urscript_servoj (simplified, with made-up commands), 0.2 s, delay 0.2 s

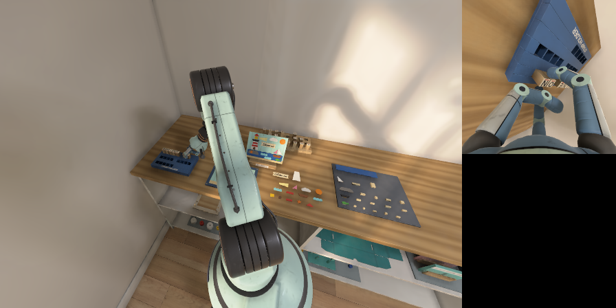R joints 60 49 96 63 42 -116, 394 -426 49, 54 15 -83, 83 4 55, 35, tips 0 28 103, 21 12 147, -21 12 147. Torso joints 314. Base. Head -73 46. Camera -8 133 728, 20 -67 -72, -96 -28 0
servoj([1.0409, 0.8549, 1.6720, 1.1014, 0.7401, -2.0271])
rq_move(192)
set_thumb([0.000, 0.028, 0.103])
set_index([0.021, 0.012, 0.147])
set_middle([-0.021, 0.012, 0.147])
set_torso([0.314])
set_base([0.000, 0.000, 0.0000])
set_head([-1.2826, 0.8005])

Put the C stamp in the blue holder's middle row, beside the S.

servoj([1.0707, 0.7653, 1.6843, 1.0306, 0.7759, -1.8489])
set_thumb([0.000, 0.028, 0.102])
set_middle([-0.021, 0.013, 0.147])
set_head([-1.2813, 0.7997])
